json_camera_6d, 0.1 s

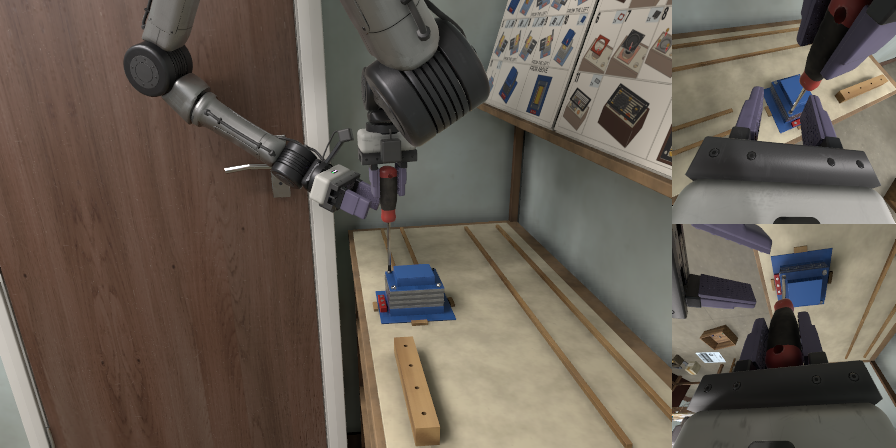R 92 -64 912, 6 94 34, 99 -8 6, 33. L 62 -39 978, 84 45 -30, -47 33 -82, 45. Base. Camera 489, -5 -94 -34
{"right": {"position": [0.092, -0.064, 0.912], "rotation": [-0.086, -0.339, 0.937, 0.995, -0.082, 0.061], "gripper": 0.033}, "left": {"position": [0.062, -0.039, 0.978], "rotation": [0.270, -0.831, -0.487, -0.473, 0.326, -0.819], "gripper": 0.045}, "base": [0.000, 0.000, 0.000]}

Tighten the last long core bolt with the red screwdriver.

{"right": {"position": [0.092, -0.063, 0.912], "rotation": [-0.042, -0.345, 0.938, 0.998, -0.064, 0.021], "gripper": 0.000}, "left": {"position": [0.062, -0.039, 0.978], "rotation": [0.269, -0.831, -0.487, -0.472, 0.326, -0.819], "gripper": 0.045}, "base": [0.000, 0.000, 0.000]}
